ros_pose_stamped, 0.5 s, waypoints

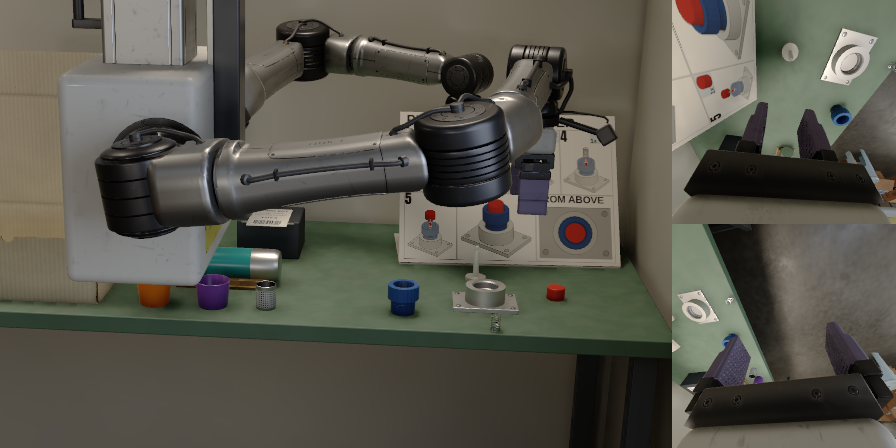R 521 24 274, 0 0 -100, 0 -100 0, 94. L 455 456 200, 0 0 -100, 0 -100 0, 39. Camera 327 -1500 675, -5 96 -28, 100 5 2
right_pose: {position: {x: 0.5212, y: 0.0242, z: 0.2738}, orientation: {x: 1.000, y: 0.000, z: 0.000, w: 0.000}}
right_gripper: {position: 0.0940}
left_pose: {position: {x: 0.4553, y: 0.4556, z: 0.2002}, orientation: {x: -1.000, y: 0.000, z: 0.002, w: 0.002}}
left_gripper: {position: 0.0393}

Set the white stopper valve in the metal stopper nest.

right_pose: {position: {x: 0.5210, y: 0.0241, z: 0.2739}, orientation: {x: 1.000, y: 0.000, z: 0.000, w: 0.000}}
left_pose: {position: {x: 0.4894, y: 0.4495, z: 0.0888}, orientation: {x: -1.000, y: 0.000, z: -0.001, w: 0.002}}
left_gripper: {position: 0.0323}
